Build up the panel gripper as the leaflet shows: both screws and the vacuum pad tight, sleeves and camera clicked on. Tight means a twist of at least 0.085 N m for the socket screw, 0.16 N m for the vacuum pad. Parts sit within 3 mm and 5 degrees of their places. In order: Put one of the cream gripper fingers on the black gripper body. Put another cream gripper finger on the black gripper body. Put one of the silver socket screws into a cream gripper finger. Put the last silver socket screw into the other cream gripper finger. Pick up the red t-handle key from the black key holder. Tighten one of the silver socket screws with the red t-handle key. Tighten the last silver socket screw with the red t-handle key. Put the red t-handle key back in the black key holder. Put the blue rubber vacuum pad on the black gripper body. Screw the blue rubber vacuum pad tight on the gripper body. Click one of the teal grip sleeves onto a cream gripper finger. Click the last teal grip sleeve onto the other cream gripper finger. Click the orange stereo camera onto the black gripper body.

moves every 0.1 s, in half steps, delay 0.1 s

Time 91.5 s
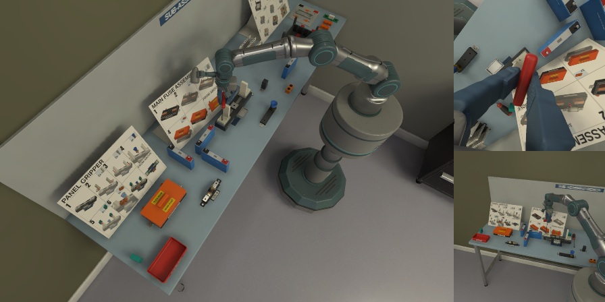C561 R507766463499600500400499510017e601685469

R506504508501624502500
R508504507503620501500
R507504506503600501500
R506504504500574500500
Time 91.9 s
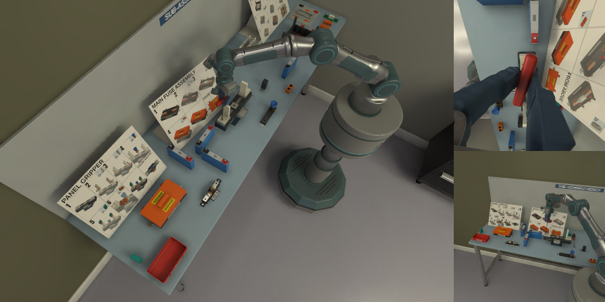C561 R508766464500600501442499581017e602684469

R505504502500542500500
hold
R504504500
hold
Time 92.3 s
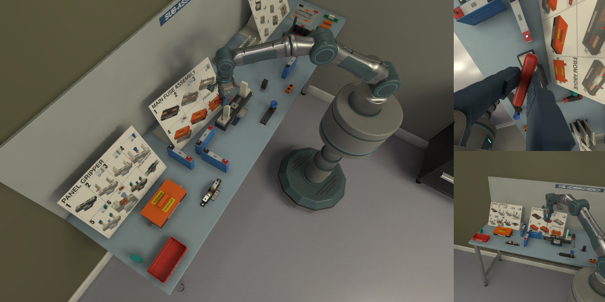C561 R508766464500600501464499593017e602684469

R504504500501498502500
R503504501500486500500
R502506499500468500500
R499506498500450500500
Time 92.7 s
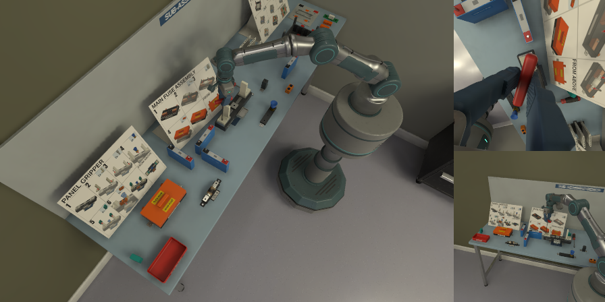C561 R508766464500600501458500591017e602684469

R501506497501438502500
R500506496501432502500
R500506496501428502500
R500506496501426502500
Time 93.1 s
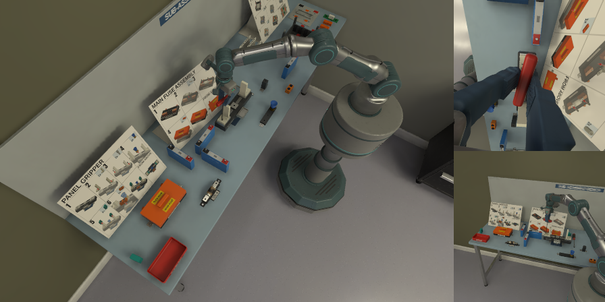C561 R508766464500600500423499564017e602685469

R501506497501426502500
R503506496501426502500
R503506496501426502500
R502506495501426502500
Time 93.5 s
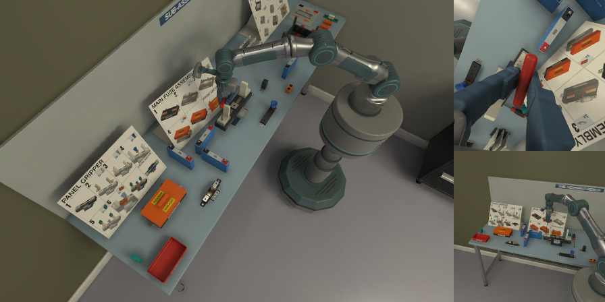C561 R507766463499600500401499517017e601685469

R503506496501428502500
R503506496501440502500
R504506498501456502500
R502506499501474502500
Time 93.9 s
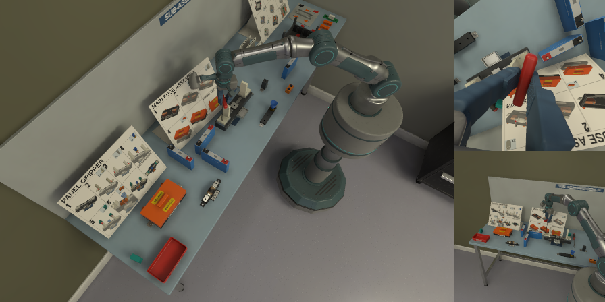C561 R507766462500600500404499472017e601685468

hold
hold
R503506501
R503504501
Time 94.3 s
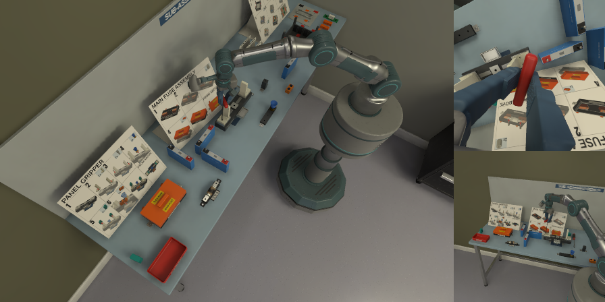C561 R507766462500600499407500464017e601686468

R503496501
R503486501501496502500
R504484498501478502500
R506486495502452499500
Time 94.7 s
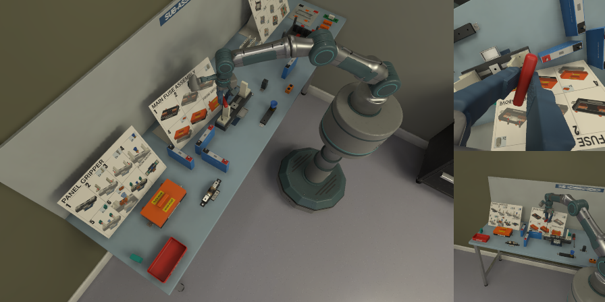C561 R507765462499600500407499462017e602685468

R510494493502422499500
R510498493500400500500
R512496497498388501500
R512496497499386498500
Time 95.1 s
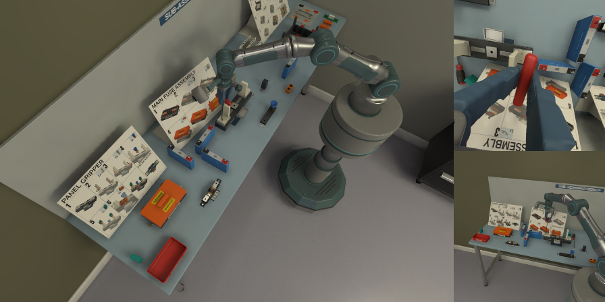C561 R508765461499600500444500417017e602684468

R513496498499386498500
R513500498499386498500
R512498503500384500500
R513496505500384500500
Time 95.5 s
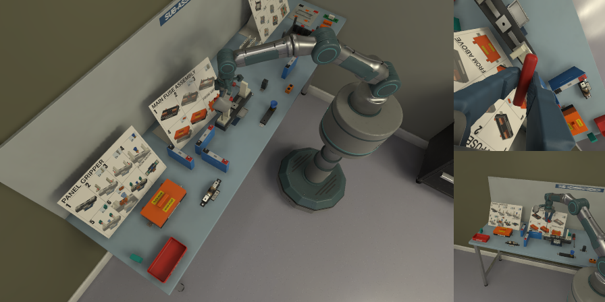C561 R510765460500600499523499403017e603682468

R512496506500386500500
R510496506500386500500
R506498508502384499500
R506496508502384499500
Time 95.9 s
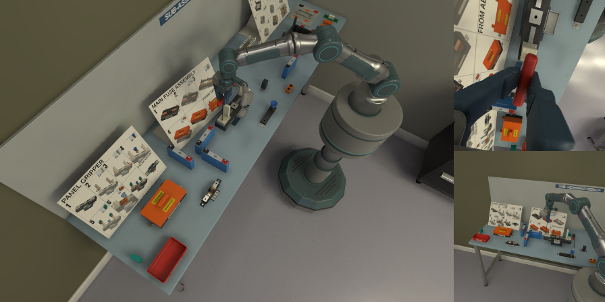C561 R511765462500600499587499451017e604680468

R504498509502386499500
R504496509500386500500
R502498508500384500500
R501498506500388500500
